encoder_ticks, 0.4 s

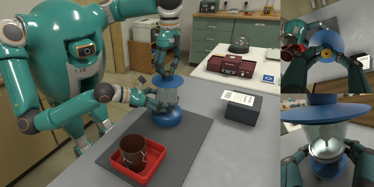R joints 41 21 -27 106 -136 45 -100, 537 59 102, 53 78 -33, 82 -57 -2, 82, tips 0 -52 146, 12 50 146, -12 44 146. L joints 109 43 -70 78 -83 97 136, 542 69 220, 1 0 -100, 24 97 0, 19, tips 0 18 145, 12 -17 146, -12 -17 146. Torso joints 449. Base. Camera 867 -438 500, -58 63 -53, 76 65 -5
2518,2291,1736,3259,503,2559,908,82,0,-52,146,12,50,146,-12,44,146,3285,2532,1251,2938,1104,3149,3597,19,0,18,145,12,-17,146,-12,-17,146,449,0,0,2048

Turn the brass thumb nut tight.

2517,2291,1734,3260,497,2559,906,67,0,-36,145,12,34,145,-12,37,146,3277,2528,1266,2933,1097,3160,3211,3,0,-11,129,12,5,136,-12,5,136,450,0,0,2048
